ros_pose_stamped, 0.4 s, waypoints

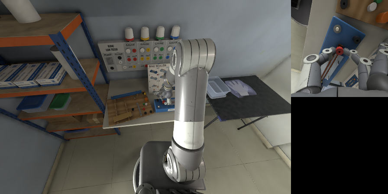R 549 -4 941, 0 0 -100, 85 52 0, 18, tips 0 -22 176, 30 118 163, 0 20 177, -30 114 166. Base. Camera 15 158 1683, 61 1 -79, 2 -100 0
pose: {position: {x: 0.5485, y: -0.0036, z: 0.9409}, orientation: {x: -0.490, y: -0.872, z: 0.000, w: 0.001}}
gripper: {position: 0.0183}
thumb: {thumb_x: 0.0000, thumb_y: -0.0219, thumb_z: 0.1756}
index: {index_x: 0.0303, index_y: 0.1180, index_z: 0.1629}
middle: {middle_x: 0.0000, middle_y: 0.0197, middle_z: 0.1772}
ring: {ring_x: -0.0303, ring_y: 0.1141, ring_z: 0.1658}
base: {forward: 0.0000, left: 0.0000, turn_left: 0.000}

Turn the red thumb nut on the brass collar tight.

pose: {position: {x: 0.5483, y: -0.0024, z: 0.9413}, orientation: {x: -0.815, y: -0.579, z: 0.000, w: 0.001}}
gripper: {position: 0.0033}
thumb: {thumb_x: 0.0000, thumb_y: -0.0084, thumb_z: 0.1709}
index: {index_x: 0.0303, index_y: 0.1044, index_z: 0.1718}
middle: {middle_x: 0.0000, middle_y: 0.0007, middle_z: 0.1697}
ring: {ring_x: -0.0303, ring_y: 0.1089, ring_z: 0.1698}
